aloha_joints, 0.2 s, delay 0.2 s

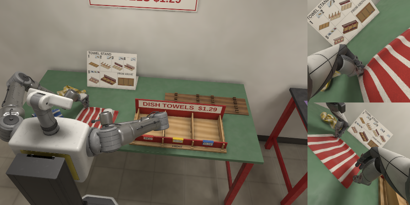R joints 52 47 -91 127 2 -78 97, 536 -78 75, 17 3 -98, 97 17 18, 30, tips 15 27 135, 26 74 135, 7 74 135, -11 44 71. L joints 82 43 -122 93 21 -33 111, 707 141 26, 2 0 -100, -98 20 -2, 0, tips 17 -43 135, 27 -54 136, 6 -49 134, -11 -45 62. Torso joints 765. Base. Camera -565 -500 1363, 71 6 -70, 10 -99 1
[1.431, 0.751, -2.129, 1.616, 0.367, -0.585, 1.930, 0.00, 0.017, -0.043, 0.135, 0.027, -0.054, 0.136, 0.006, -0.049, 0.134, -0.011, -0.045, 0.062, 0.916, 0.814, -1.585, 2.213, 0.030, -1.368, 1.700, 0.29, 0.015, 0.027, 0.135, 0.026, 0.074, 0.135, 0.007, 0.074, 0.135, -0.011, 0.044, 0.071, 0.765, 0.000, 0.000, 0.000]

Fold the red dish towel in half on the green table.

[1.469, 0.775, -2.131, 1.663, 0.397, -0.598, 1.914, 0.00, 0.019, -0.058, 0.130, 0.024, -0.046, 0.132, 0.006, -0.046, 0.132, -0.011, -0.046, 0.061, 0.916, 0.814, -1.585, 2.213, 0.030, -1.368, 1.700, 0.29, 0.015, 0.028, 0.135, 0.025, 0.074, 0.135, 0.006, 0.074, 0.135, -0.011, 0.044, 0.071, 0.765, 0.000, 0.000, 0.000]
